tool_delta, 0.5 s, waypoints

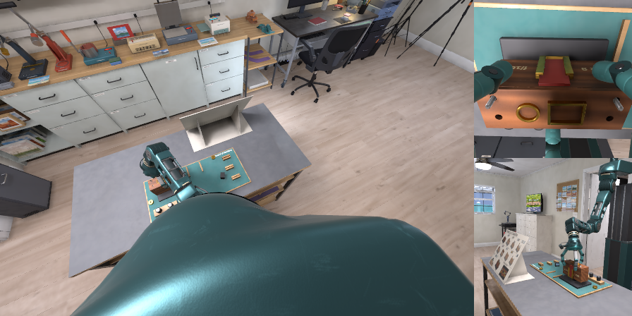R -369 740 314, 1 100 -3, 100 -1 -5, 91, tips 0 -55 153, 46 27 152, -46 27 153. Base. Camera 858, 0 87 50, 100 0 0

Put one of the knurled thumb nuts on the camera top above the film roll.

R502503477503504502501t500499500i501501500m499501500 B500500500
